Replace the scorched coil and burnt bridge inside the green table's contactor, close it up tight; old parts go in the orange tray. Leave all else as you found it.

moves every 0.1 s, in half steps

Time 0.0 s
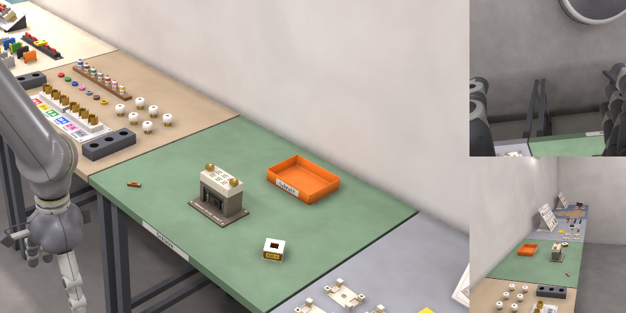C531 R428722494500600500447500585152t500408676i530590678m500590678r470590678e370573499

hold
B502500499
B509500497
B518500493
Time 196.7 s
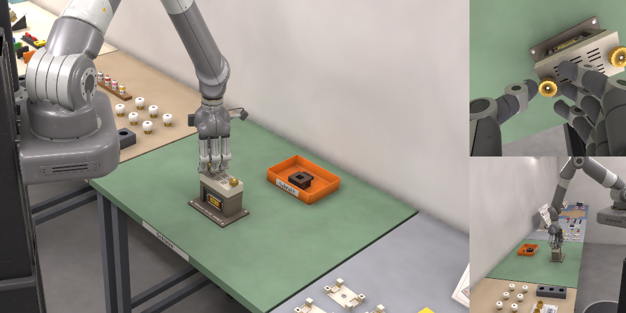C531 R494748649500600500536500407031t500474676i530522677m500529679r470522677e446593638

R498498501500384500500t500496500i500505501
R499500498500384500500i500504501
R499498498501384502500r500502500
R499498498501386502500
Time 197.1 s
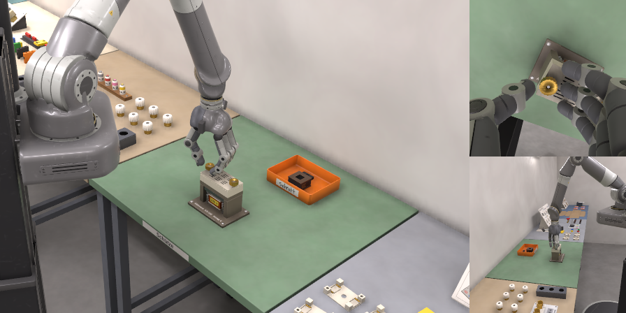C531 R494748649500600500596500471033t500471676i530526678m500527678r470526678e456589631

R500500500502386499500
R499500498500386500500
R501500497500386500500
R502500499500384500500
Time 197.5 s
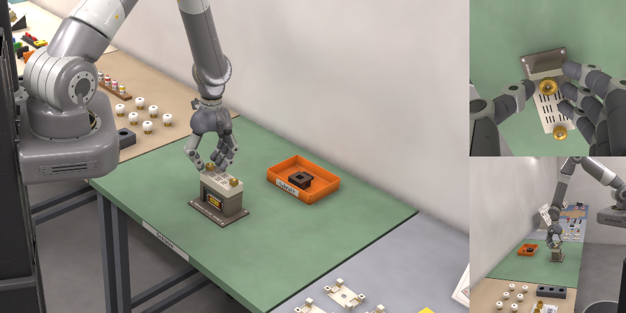C531 R494748649500600500582500557033t500471676i530526678m500527678r470527678e464588624

R501500497500384500500
R502498499500386500500
R500500500500386500500
R500500500498386501500
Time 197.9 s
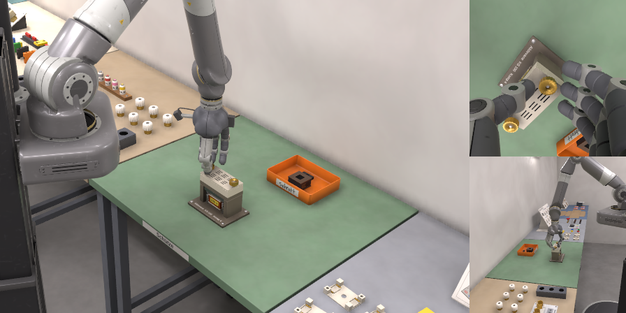C531 R494748649500600500507500600033t500471676i530526678m500527678r470527678e471588618

R501500497498386501500
R502500499500386500500
R502500499501386502500
R500500500500384500500t500501500i500499500
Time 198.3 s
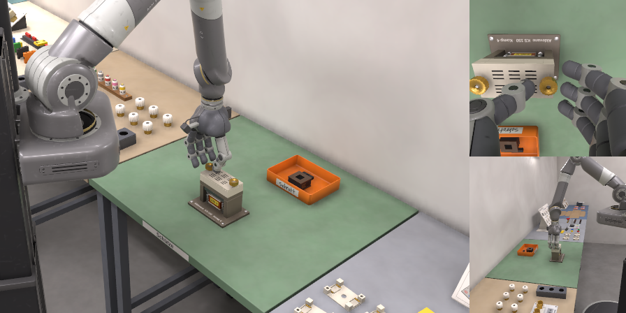C531 R494748649500600500427500568033t500471676i530526678m500527678r470527678e478589611

R500502500500384500500t500504499i500498500m500498500r500499500e528508476
R500504500500386500500t500507500i500495500m500493500r500494500
R501504502500384500500t500505500i500495500m500489500r500490500
R500504500500406500500t500504500i500495500m500495500r500496500
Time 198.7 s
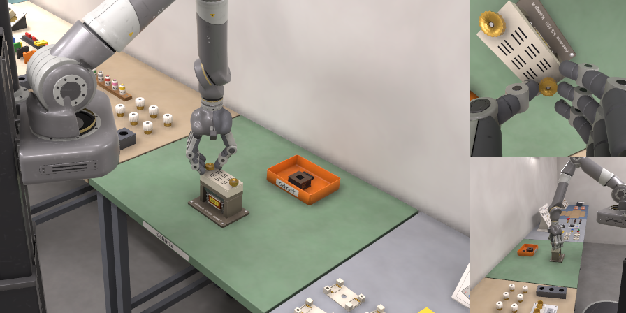C531 R494749649500600500401500487023t500476676i530522678m500522679r470520678e485591605

R502502499500456500500t500501500i500495500m500501499r500495500
R502500499500490500500i500499500m500497499r500501500
Rt500503499m500495499r500499500
Rt500507498i500499499m500492499r500498499
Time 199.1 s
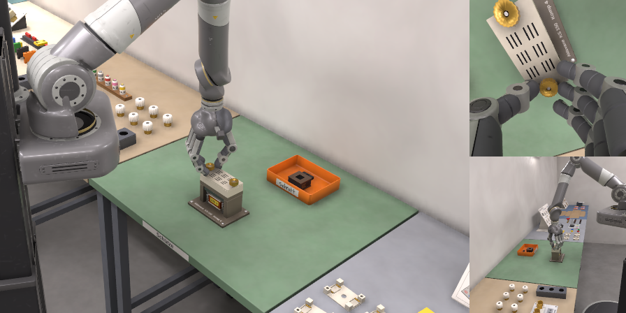C531 R494749649500600500403500476022t500477675i530520678m500523679r470519678e487592603

R500500500500524500500t500509497i500497499m500492498r500496499
R500500500500570500500i500497499
R500500500500604500500t500508497i500497499m500491497r500497499
R498500501500616500500m500490497
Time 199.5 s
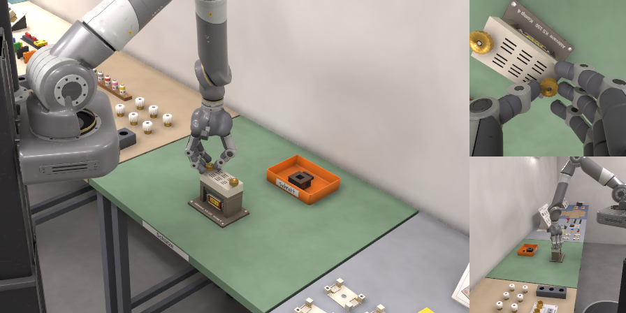C531 R494749649500600500406500533021t500479675i530516677m500523679r470515677e484591607

R497500499500616500500
R500500500500616500500r500499500
R500500500500616500500
R498500501500616500500e463494534
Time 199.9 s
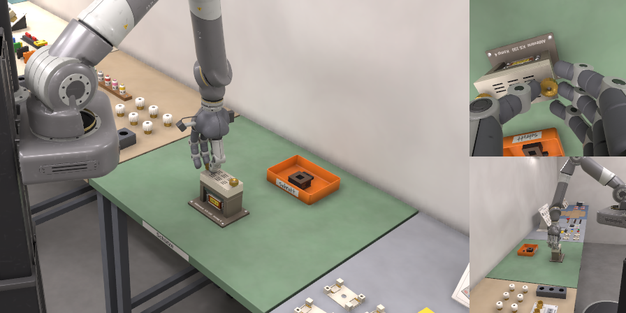C531 R494749649500600500467500595020t500479675i530516677m500523679r470514676e477589613

R498500501500614500500
R501500502500614500500
R501500502500616500500
R501500502498616501500
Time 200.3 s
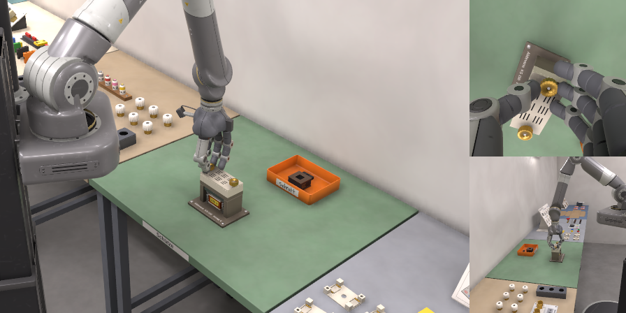C531 R494749649500600500553500585020t500479675i530516677m500522679r470514676e470588620

R501500502498616501500
R501500502500616500500
R500500500500616500500
R500500500500614500500
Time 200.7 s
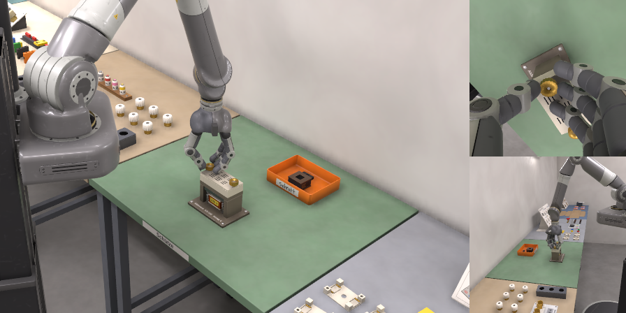C531 R494749649499600500599500511020t500478675i530516677m500522679r470514676e463589626

R501500502500614500500
R500500500500616500500
R502500499498616501500
R502500499498614501500
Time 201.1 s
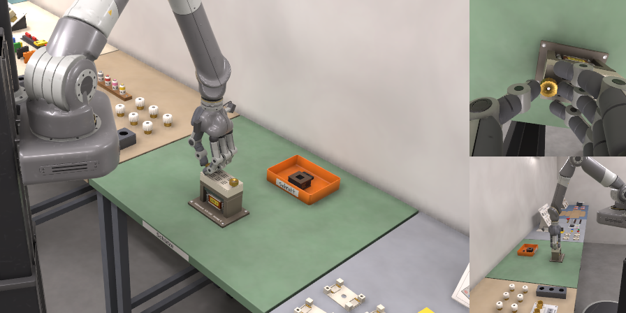C531 R494749650499600500571501429020t500478675i530516677m500522679r470514676e454591633

R500500500499614498500
R500500500499616498500
R502500499500616500500t500504499m500495499
R502500499500614500500t500501500m500499500
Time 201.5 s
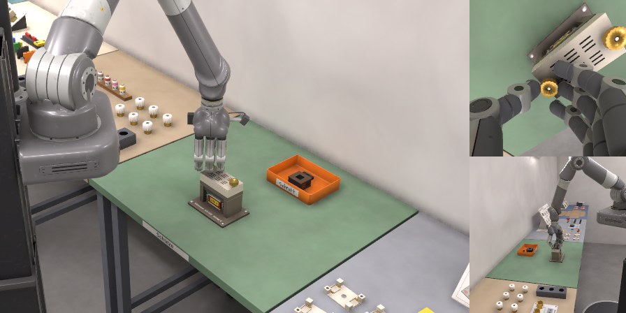C531 R494749650500600500489500401021t500478675i530516677m500523679r470514676e444595640

R500500500500570500500t500498500i500502500m500501500r500502500
R500498500500476500500t500497500i500503500m500502500r500503500
R499496498500406500500t500496500i500505500m500503499r500505500
R499496498500386500500t500495500i500507500m500504499r500509500
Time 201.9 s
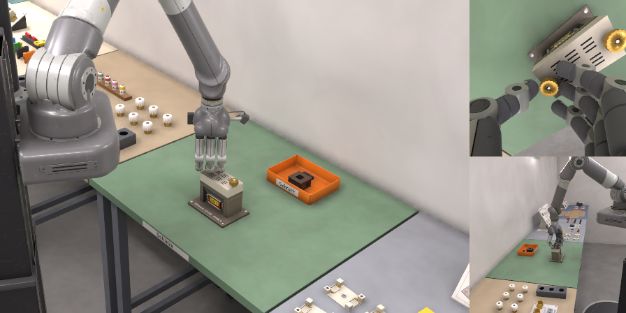C531 R494748650500600500515500401027t500475675i530520676m500526679r470518676e444594640

R497498499500384500500i500507501m500503499r500508501
R498498501500384500500t500497500i500506501r500507501
R499498498500384500500m500499500r500504501
R499498498500384500500i500502501m500499500
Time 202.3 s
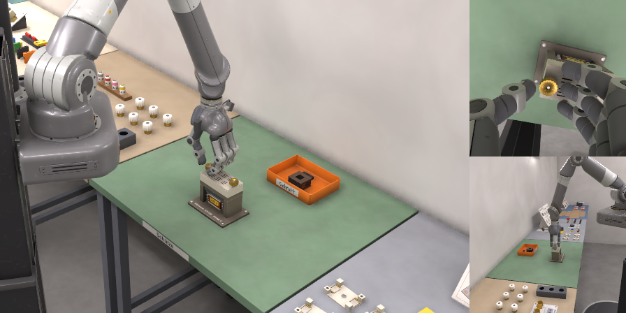C531 R494748649500600500587500450032t500472675i530526677m500527678r470526677e454590632

R499498498501384502500
R500498500501384502500
R502500499500384500500t500499500
R501500497500386500500
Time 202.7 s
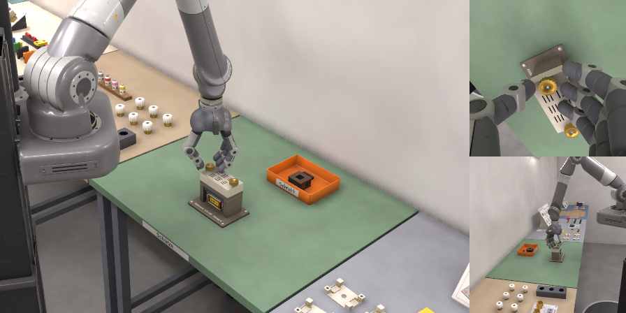C531 R494748649500600500593500537033t500471676i530527678m500527678r470526678e462588625

R499500498500386500500
R501500497500386500500
R501500497500386500500
R502500499500384500500
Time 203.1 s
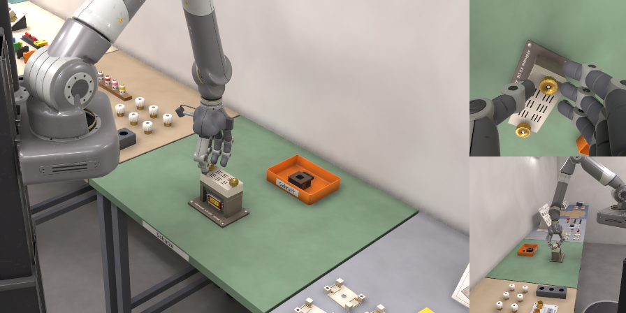C531 R494748649500600500529500596033t500471676i530527678m500527678r470526678e469588619

R500500500500384500500
R502500499500386500500
R502500499498386501500e530504475
R502500499500386500500
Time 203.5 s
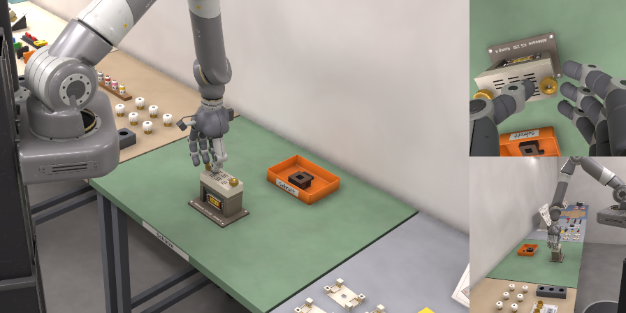C531 R494748649500600500444500583033t500471676i530527678m500527678r470526678e476588613

R500502500500384500500t500501500i500499500m500499500
R500502500500384500500t500504499i500498499m500497499r500499500
R501502502500386500500t500506500i500493500m500493500r500494500
R501504502500386500500t500510500i500495500m500495500r500490500e530514475
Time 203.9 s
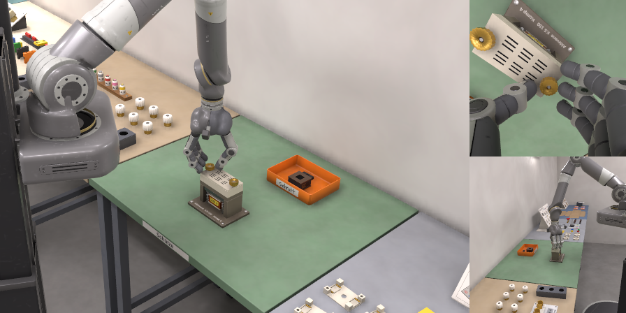C531 R494748649500600500400500508026t500475675i530523678m500524678r470523678e484590606

R500504500500408500500t500503500i500496500m500496500r500496500
R500502500500454500500t500504500i500495500m500501499r500496500
Rt500498500r500497500
R500500500t500503499i500500499m500497499r500499500
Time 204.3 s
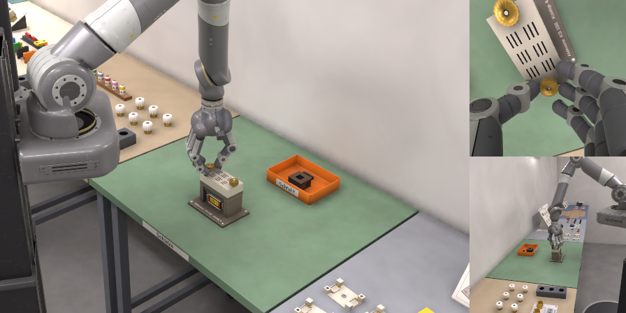C531 R494749649500600500403500476024t500477676i530518678m500524678r470518678e487592604

Rt500506498i500500499m500494499r500499499
R499500498500522500500t500511497i500498499m500492499r500497499
R499500498500570500500t500512496i500496499m500492498r500496498
R499500498500604500500m500491498r500496499
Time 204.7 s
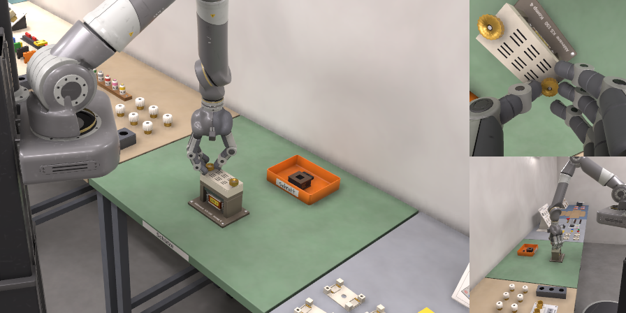C531 R494749649500600500401500511020t500480675i530516677m500524678r470515676e485591606

R497500499500616500500t500511496i500497499m500490497r500497499
R497500499500616500500m500489497
R497500499500616500500t500511496r500498500
R496500501500616500500i500499500
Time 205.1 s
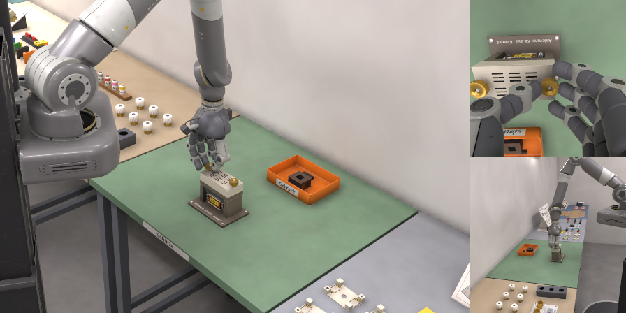C531 R494749649500600500447500585020t500480675i530514676m500524678r470512676e478589612

R496500501500616500500i500499500
R499500503500616500500
R499500503500616500500i500499500m500488497e466498530
R499500503500616500500
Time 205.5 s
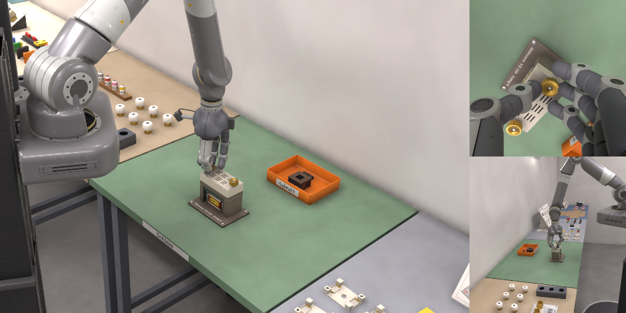C531 R494749649500600500533500594020t500480675i530513676m500524679r470511676e472588618

R499500504500614500500
R501500504500614500500
R501500504500616500500
R501500504500616500500
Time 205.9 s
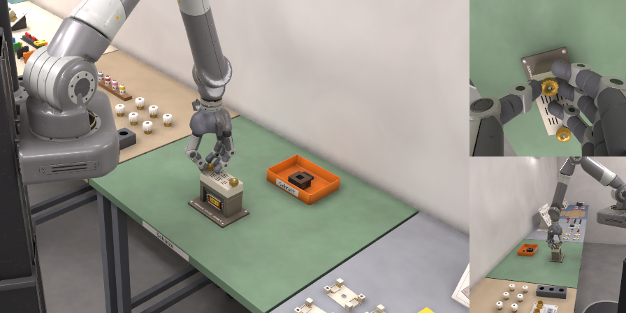C531 R493749649499600500594501533020t500480675i530513676m500523679r470511676e465588624

R503500503500616500500
R503500503499616498500
R503500501499616498500
R503500501500616500500
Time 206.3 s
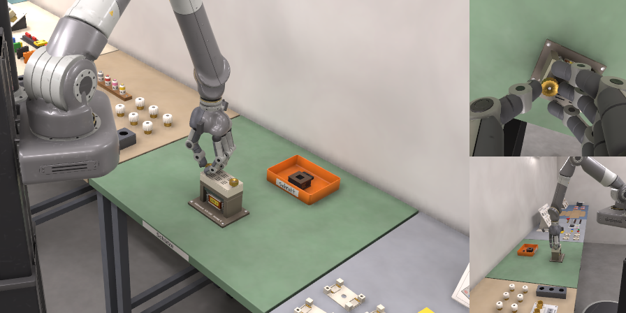C531 R493749650500600500585500447020t500480675i530513676m500523679r470511676e456590631

R504500501500614500500e453516537
R504500499500614500500
R504500499499616498500
R503500497500616500500t500506498m500493498
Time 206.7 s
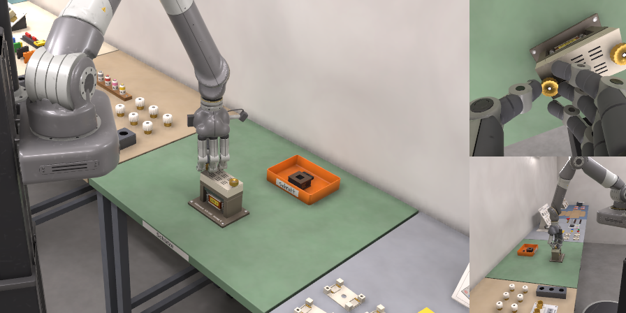C531 R494749650500600500511500401020t500480675i530513676m500523679r470511676e446594639

R501500497500614500500t500501500m500499500
R501500497500570500500t500498500i500502500m500501500r500502500
R499498498499478498500t500498500i500503500m500503500r500503500
R499498498498408501500t500496499i500505500m500503499r500505500
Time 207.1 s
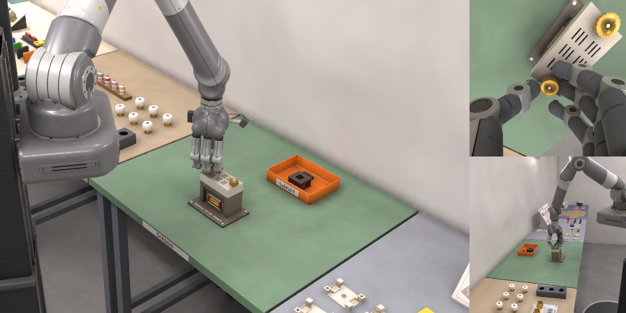C531 R494749650500600500492500400025t500478676i530515676m500526679r470513676e441596642

R499498498498384501500t500493500i500509501m500505500r500510501
R499498498500382500500t500492500i500509501m500502499r500511501
R497498499500384500500t500495501i500508502r500509502
R499498498500386500500t500498500m500499499
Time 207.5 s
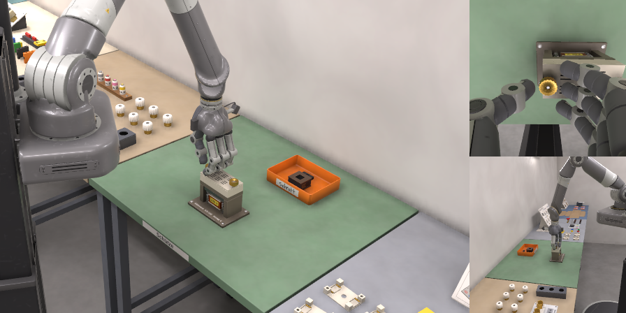C531 R494748649500600500574499432034t500471676i530525678m500528678r470525677e451591635

R500498500501386502500i500503501m500499500r500503501
R500498500501386502500
R499500498500386500500
R499500498500386500500t500501500i500499500r500499500
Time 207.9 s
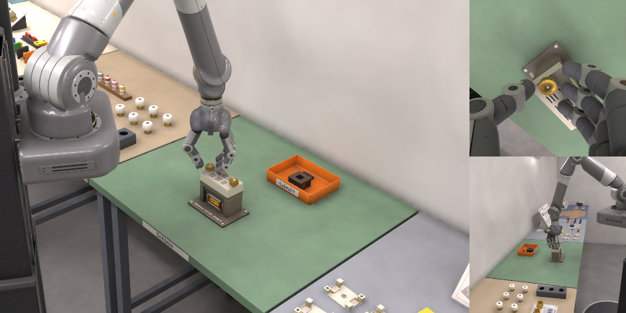C531 R494748649500600500599500515033t500471676i530526678m500527678r470526678e460588628

R499502498501386502500t500505499i500497499m500498499r500497499
R501504497501384502500t500506500i500495500m500493500r500495500
R501504497500384500500t500509500m500489500
R500502500500408500500t500503501i500496501m500496501r500496501
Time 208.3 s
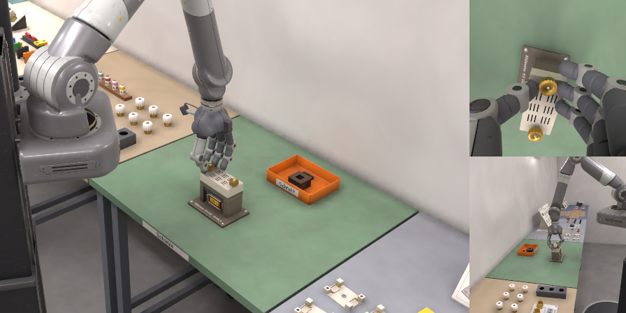C531 R494749649500600500552500585022t500477676i530522678m500522679r470522678e468588621

R500502500500456500500i500495500m500501500r500495500
R500502500500490500500t500499500i500495500r500495500
Rt500505498i500499499m500495498r500499499
R500500500t500511496i500498498m500491498r500498498
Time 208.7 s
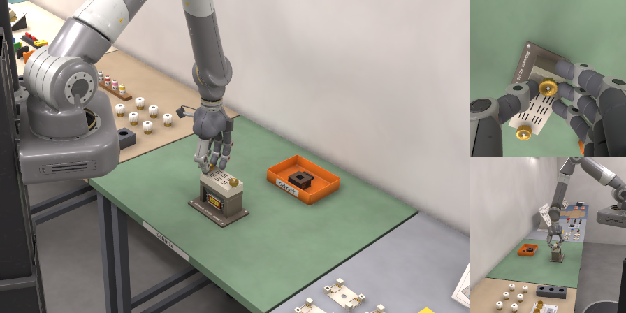C531 R494749649500600500542500591022t500477676i530518678m500522678r470518678e470588620

R500500500500524500500t500515495i500496498m500489498r500496498
R500500500500570500500t500514495
R501500502500604500500t500513495i500497499m500489496r500497499
R501500502500614500500t500513495i500498499m500487496r500498499
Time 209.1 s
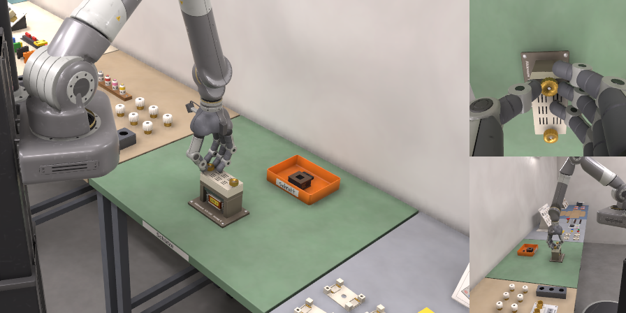C531 R493749649500600500584500553020t500480675i530514676m500523679r470514676e466588623

R501500502500616500500
R501500502500618500500
R503500503500618500500t500512496i500499500r500499500
R503500503500616500500
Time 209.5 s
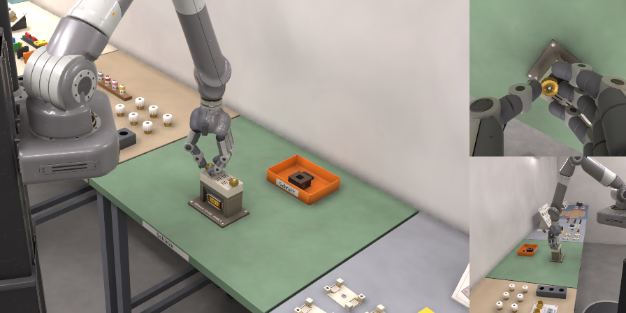C531 R493749649499600500594501467020t500480675i530513675m500523679r470513675e459589629

R503500501499616498500e450514538
R504502499499616498500
R504502499500616500500
R504502499498616501500t500510496m500485495
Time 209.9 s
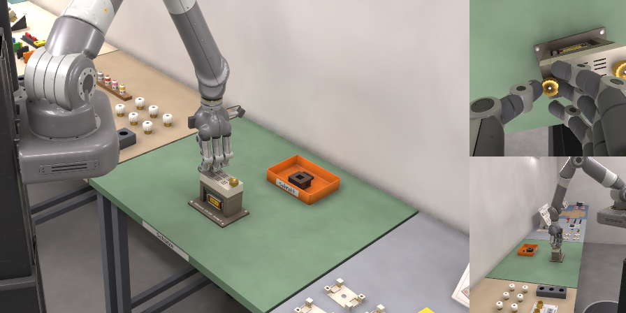C531 R494748650499600501533501406019t500482675i530513675m500523679r470513675e449592636

R503504497498616501500t500505498m500492497
R499504496497616499500t500499500m500499500
R497504497497594499500t500497501i500502500m500501500r500502500
R499504498500548500500t500497500i500503500m500502500r500503500
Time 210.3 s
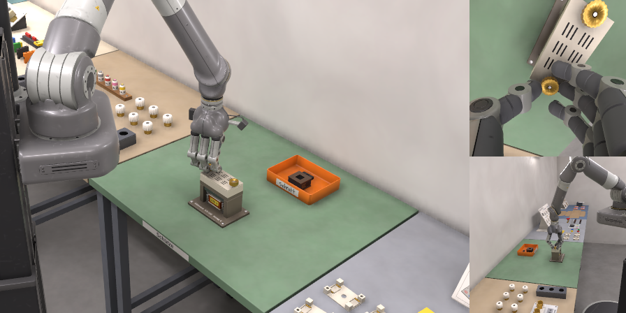C531 R494748650500600500460500408022t500480675i530513675m500525680r470513675e438598644

R501504497500512500500t500496500i500505500m500503499r500505500
Rt500492500i500509501m500506499r500509501
Rt500490501i500511502m500504499r500511502
Rt500493501i500509502m500502500r500509502
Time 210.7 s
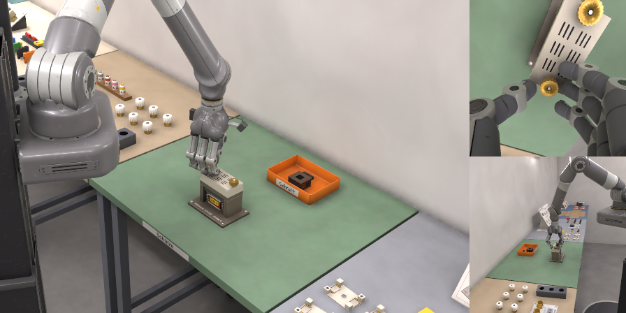C531 R494749650500600500458500409035t500472675i530523677m500530679r470523677e438598644

Ri500506502m500499500r500506502
R499488498
R499470498i500502500m500499499r500502500
R497450499500498500500
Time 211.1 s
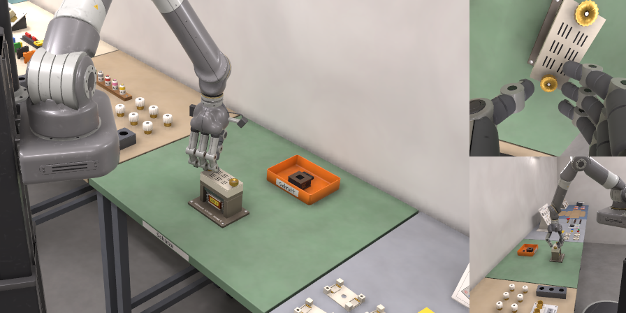C531 R494744649500600500459500409036t500470676i530528678m500529678r470527678e437596643

R497434499500494500500t500499500i500502500m500501500r500502500
R493428492500470500500t500490500i500510500m500509500r500510500
R481430481498442501500t500488500i500512500m500512500r500512500
R475434475498424501500i500510500r500510500
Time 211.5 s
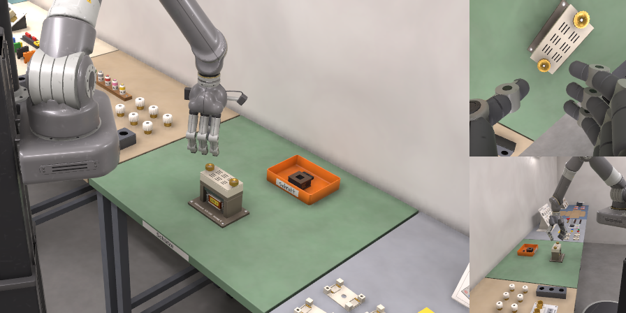C531 R491729647500600500488500401053t500461676i530537678m500538678r470537678e432583634

R472438474500416500500
R475448475500418500500
R480458477498428501500
R484482484499448503500
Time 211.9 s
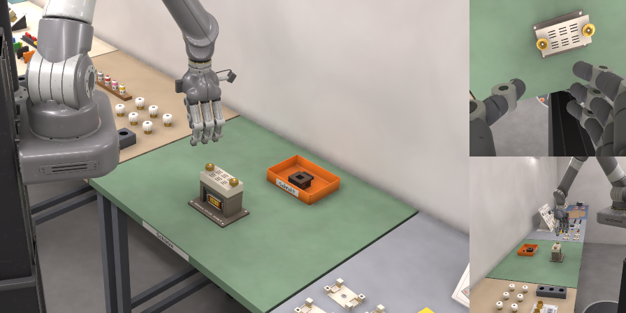C531 R486718642501600501546500411060t500458676i530540678m500541678r470540678e431570619

R489508491499470503500
R494516496498486501500
hold
hold
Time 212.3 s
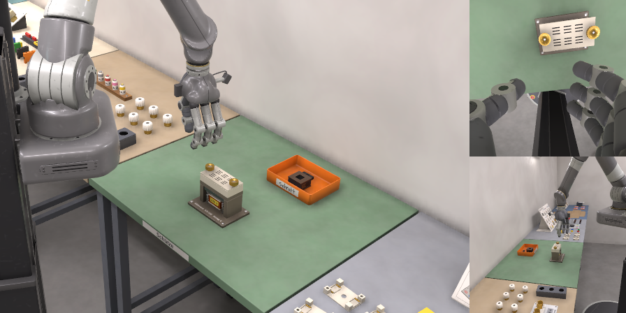C531 R485720641500600500554500416060t500458676i530540678m500541678r470540678e433570618

hold
hold
hold
hold
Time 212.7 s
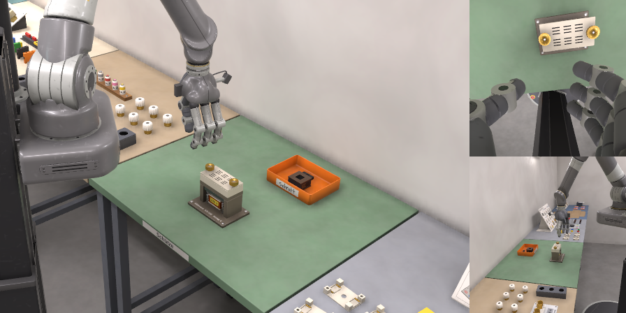C531 R485720641500600500554500416060t500458676i530540678m500541678r470540678e433570618

hold
hold
hold
hold
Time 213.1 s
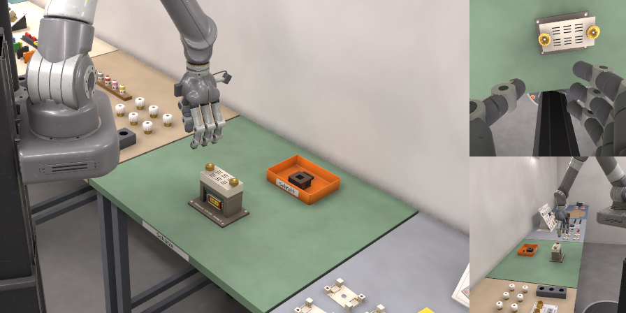C531 R485720641500600500554500416060t500458676i530540678m500541678r470540678e433570618

hold
hold
hold
hold
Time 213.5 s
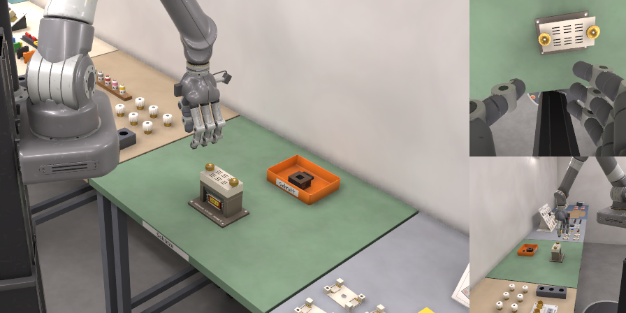C531 R485720641500600500554500416060t500458676i530540678m500541678r470540678e433570618

done
